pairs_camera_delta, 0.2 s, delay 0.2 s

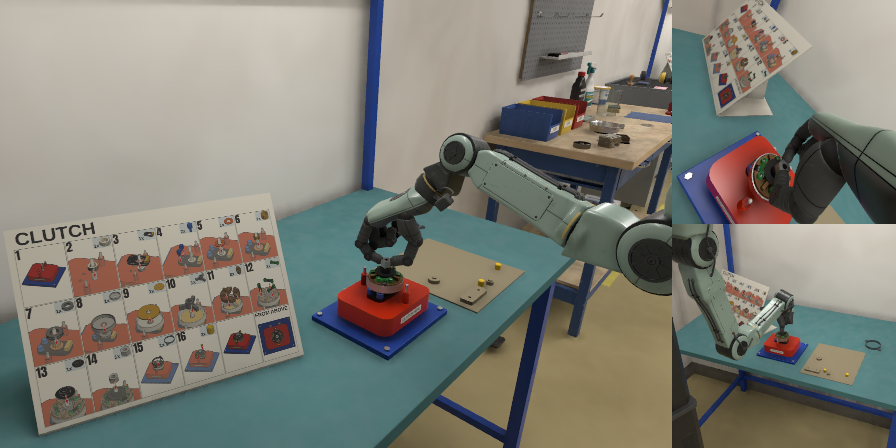R 98 79 1009, -3 92 38, -93 -17 34, 5, tips 24 38 128, 25 71 130, 8 54 76, -13 52 67. Base. Camera 587, 3 -92 -39

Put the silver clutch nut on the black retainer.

position x=+1 y=+2 z=-1 rotation rx=-0.4 ry=+25.5 rz=+11.0 grip=-5 thumb thumb_x=+1 thumb_y=+9 thumb_z=-4 index index_x=+2 index_y=-9 index_z=-4 middle middle_x=+0 middle_y=+0 middle_z=+0 ring ring_x=+0 ring_y=+0 ring_z=+0 | base forward=+0 left=+0 turn_left=+0.0
